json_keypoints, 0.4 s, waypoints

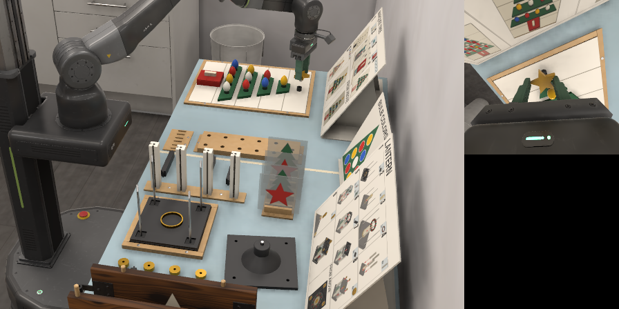R 688 353 73, 0 -1 -100, -31 -95 0, 45. Base. Camera 760 -1529 1041, -13 81 -57, 98 17 2
{"arm": {"points": [687.5, 353.6, 192.8, 698.1, 384.0, 72.7, 677.6, 321.9, 73.0]}, "base": [0.0, 0.0, 0.000]}

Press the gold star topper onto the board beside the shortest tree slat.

{"arm": {"points": [685.0, 353.6, 167.8, 693.6, 379.2, 47.6, 676.7, 326.3, 47.9]}, "base": [0.0, 0.1, 0.000]}
